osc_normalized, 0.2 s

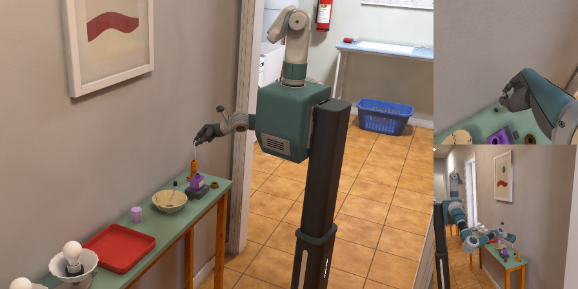R 565 -142 1002, 38 65 -66, 86 -51 -1, 0, tips 15 36 124, 16 59 125, 7 44 63, -10 41 57, -22 41 52. Base. Camera -619 1263 1787, 56 -73 -40, -78 -62 4

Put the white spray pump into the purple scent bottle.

[-0.178, 0.172, 0.011, -0.001, 0.000, 0.092, 1.00, 0.000, 0.000, 0.000, 0.000, 0.000, 0.000, 0.000, 0.007, -0.003, 0.000, 0.000, 0.000, 0.000, 0.000, 0.000, 0.000, 0.000, 0.000]
